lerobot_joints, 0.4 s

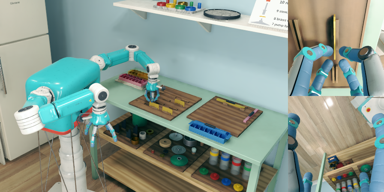R joints 86 82 -61 117 109 -98 -34, 391 -315 206, 0 0 -100, 0 100 0, 126, tips 0 -73 123, 72 0 123, 0 72 123, -72 0 123. L joints 54 84 -50 118 -89 87 -16, 391 376 64, -1 -1 -100, 46 -89 0, 18, tips 0 16 123, 16 0 123, 0 -16 123, -16 0 123. Torso joints 398. Base. Camera 989 -1382 1006, -31 84 -44, 93 36 2
{"right_j1.pos": 86.0, "right_j2.pos": 81.9, "right_j3.pos": -60.6, "right_j4.pos": 116.6, "right_j5.pos": 108.8, "right_j6.pos": -98.2, "right_j7.pos": -33.9, "right_grip.pos": 100, "right_thumb_x.pos": 0.0, "right_thumb_y.pos": -72.6, "right_thumb_z.pos": 123.2, "right_index_x.pos": 72.4, "right_index_y.pos": 0.0, "right_index_z.pos": 123.3, "right_middle_x.pos": 0.0, "right_middle_y.pos": 72.4, "right_middle_z.pos": 123.3, "right_ring_x.pos": -72.4, "right_ring_y.pos": 0.0, "right_ring_z.pos": 123.3, "left_j1.pos": 53.6, "left_j2.pos": 84.0, "left_j3.pos": -50.2, "left_j4.pos": 118.1, "left_j5.pos": -88.7, "left_j6.pos": 87.1, "left_j7.pos": -16.2, "left_grip.pos": 15, "left_thumb_x.pos": 0.0, "left_thumb_y.pos": 15.8, "left_thumb_z.pos": 122.8, "left_index_x.pos": 15.7, "left_index_y.pos": 0.0, "left_index_z.pos": 123.4, "left_middle_x.pos": 0.0, "left_middle_y.pos": -16.1, "left_middle_z.pos": 123.1, "left_ring_x.pos": -15.5, "left_ring_y.pos": 0.0, "left_ring_z.pos": 123.5, "t1.pos": 397.8, "forward.pos": 0.0, "left.pos": 0.0, "turn_left.pos": 0.0}

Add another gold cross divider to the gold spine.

{"right_j1.pos": 86.0, "right_j2.pos": 81.9, "right_j3.pos": -60.6, "right_j4.pos": 116.6, "right_j5.pos": 108.8, "right_j6.pos": -98.2, "right_j7.pos": -33.9, "right_grip.pos": 100, "right_thumb_x.pos": 0.0, "right_thumb_y.pos": -72.5, "right_thumb_z.pos": 123.2, "right_index_x.pos": 72.3, "right_index_y.pos": 0.0, "right_index_z.pos": 123.3, "right_middle_x.pos": 0.0, "right_middle_y.pos": 72.3, "right_middle_z.pos": 123.3, "right_ring_x.pos": -72.3, "right_ring_y.pos": 0.0, "right_ring_z.pos": 123.3, "left_j1.pos": 52.9, "left_j2.pos": 84.3, "left_j3.pos": -50.4, "left_j4.pos": 118.1, "left_j5.pos": -89.1, "left_j6.pos": 86.4, "left_j7.pos": -16.2, "left_grip.pos": 15, "left_thumb_x.pos": 0.0, "left_thumb_y.pos": 15.7, "left_thumb_z.pos": 122.8, "left_index_x.pos": 15.6, "left_index_y.pos": 0.0, "left_index_z.pos": 123.4, "left_middle_x.pos": 0.0, "left_middle_y.pos": -16.7, "left_middle_z.pos": 123.1, "left_ring_x.pos": -15.4, "left_ring_y.pos": 0.0, "left_ring_z.pos": 123.5, "t1.pos": 397.8, "forward.pos": -0.1, "left.pos": 0.0, "turn_left.pos": 0.0}
